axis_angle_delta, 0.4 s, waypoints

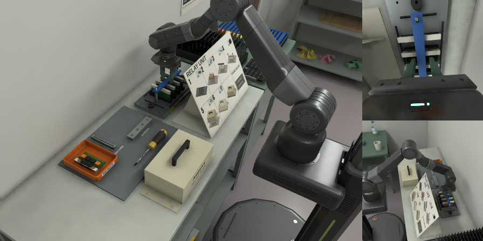R 683 -121 94, -1 0 -100, 100 -1 -1, 36. Base. Camera 74 901 934, 34 -66 -68, -87 -50 5

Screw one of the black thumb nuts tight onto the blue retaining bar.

position: 0.0 0.3 1.5; rotation: 0.51 -0.84 -0.21 0.1
base: 0.0 0.0 0.0
